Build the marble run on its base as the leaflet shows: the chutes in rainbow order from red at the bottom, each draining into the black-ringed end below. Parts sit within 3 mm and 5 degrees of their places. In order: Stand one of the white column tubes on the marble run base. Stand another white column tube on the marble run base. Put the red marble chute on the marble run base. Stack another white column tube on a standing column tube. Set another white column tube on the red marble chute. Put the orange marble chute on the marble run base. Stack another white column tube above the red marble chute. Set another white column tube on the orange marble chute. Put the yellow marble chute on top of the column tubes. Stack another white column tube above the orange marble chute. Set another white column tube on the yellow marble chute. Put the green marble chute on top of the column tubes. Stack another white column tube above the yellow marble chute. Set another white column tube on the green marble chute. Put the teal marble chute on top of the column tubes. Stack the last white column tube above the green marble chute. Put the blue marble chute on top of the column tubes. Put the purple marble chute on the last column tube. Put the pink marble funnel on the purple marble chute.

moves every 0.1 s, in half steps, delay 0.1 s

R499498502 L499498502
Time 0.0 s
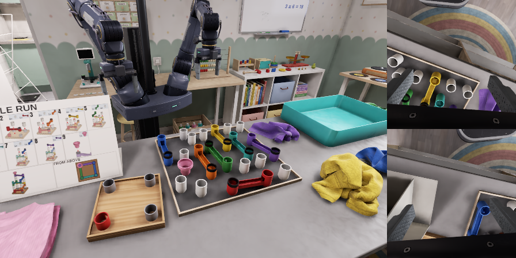C530 R426571443500600500580500560110e378491501 L516564491500600500580500560110e507491568

R499494502 L499494502
R499484502e500486500 L499484502e500486500
R499470502e501470498 L499470502e500470500
R499458502e500460500 L499458502e500460500
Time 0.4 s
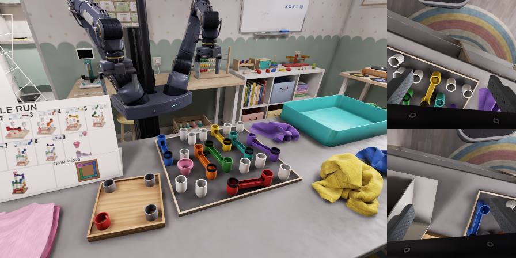C530 R426568443500600500580500560110e378490501 L516562491500600500580500560110e506490568

R499448502e499458502 L501450503e500458500
R499450504e499460502 L501450503e500460500
R501458504e500460500 L499456504e500460500
R499460502e501458498 L499460504e500458500
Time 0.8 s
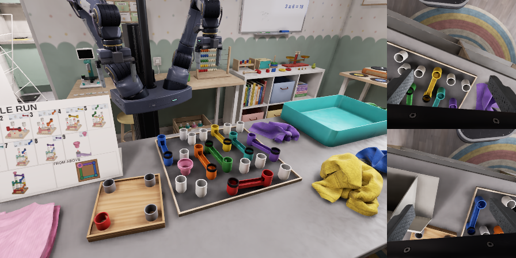C530 R426558443500600500580500560110e378481502 L516551491500600500580500560110e506481568

R499458502e501458498 L499460502e501460498
R499458502e501458498 L499458502e501460498
R499458502e501458498 L499458502e500458500
R499460502e503458499 L499460502e500458500
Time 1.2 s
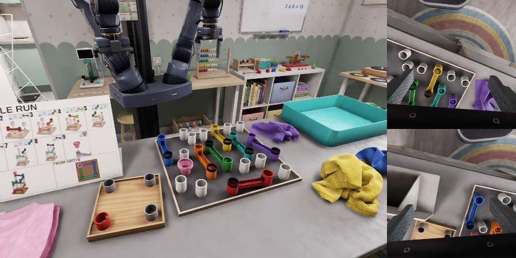C530 R426549443500600500580500560110e378472502 L516542491500600500580500560110e506472568

R501458503e503458499 L499458502e500460500
R501458503e501460498 L499460502e500460500
R499466502e501460498 L501468503e501460498
R497480501e503468497 L499480504e501470498
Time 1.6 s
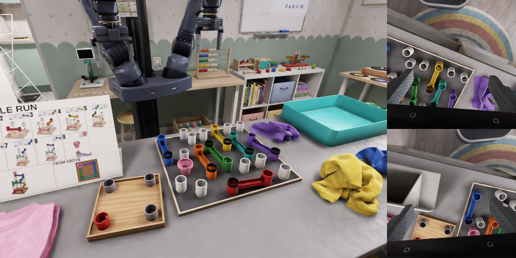C530 R426540443500600500580500560110e378463501 L516534491500600500580500560110e506463568

L499492502
hold
hold
hold
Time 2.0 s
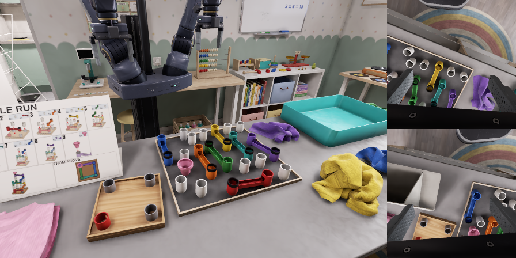C530 R426539443500600500580500560110e378459501 L516532491500600500580500560110e507459568

R501498504
B502500503
B510498515
B521497532
B532496548
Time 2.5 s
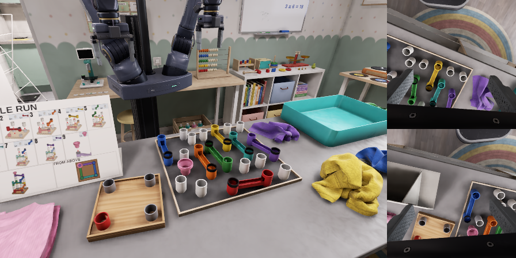C530 R429539442500600500579500562110e380459499 L517532492500600500579500562110e507459567

L505502498 B539495557
R511500500 B545494560
B546494561
B542496559
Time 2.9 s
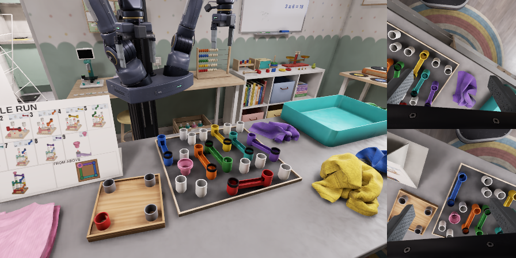C530 R454537432501600499567500574110e401459477 L533530496501600499568500574110e514460566

B532497548
B522497534
B508499517
hold
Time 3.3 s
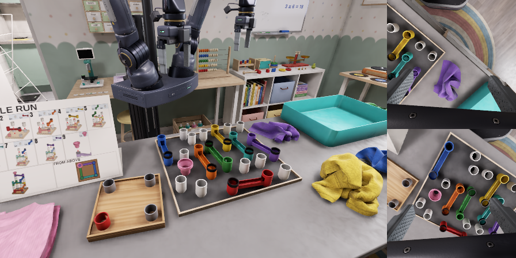C530 R485539421499600500556500583110e426459458 L555532496500600501556500583110e523461562

hold
hold
hold
hold
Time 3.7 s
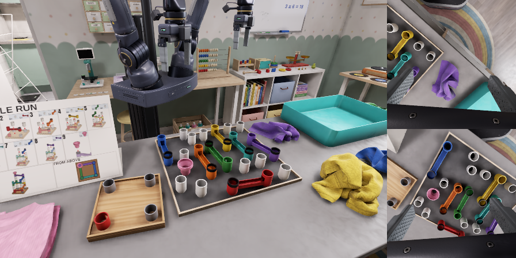C530 R485538423500600500555500583110e427459458 L553532498500600500555500583110e523461562

hold
hold
hold
hold
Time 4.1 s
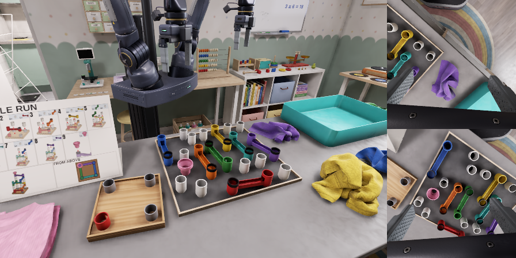C530 R485538423500600500555500583110e427459458 L554532498500600500555500583110e523461562

R505522485500500500460 L504504499
R505544468500500500460
R507564451500500500460
R508574441
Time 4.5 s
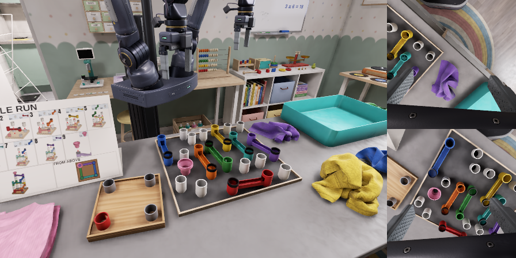C530 R486545418500600500555500583109e430460457 L554532498500600500555500583110e523461562

R507582434500500500460
R506580436500500500465
R506584436
R506580436
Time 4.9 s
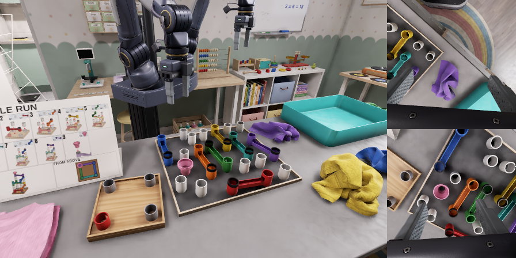C530 R487565403500600501555499584066e444466445 L554532498500600500555500583110e523461562

R507582434
R508584435
R508582437
R506580436498498499500
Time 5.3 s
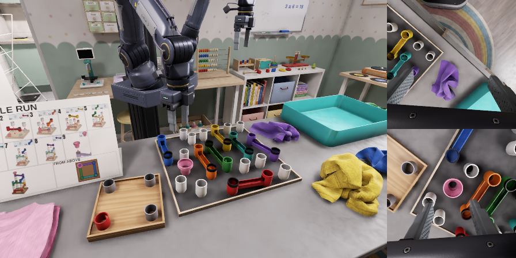C530 R488581391500600501555499583052e452474435 L554532498500600500555500583110e523461563

R506582436
R508584435
R508584435
R506578441
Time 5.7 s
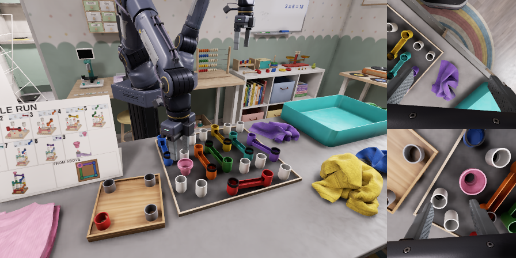C530 R489598378500600501554499584052e459488424 L554532498500600500555500583110e523461563

R504566459
R504550478
R505528491
R503510497
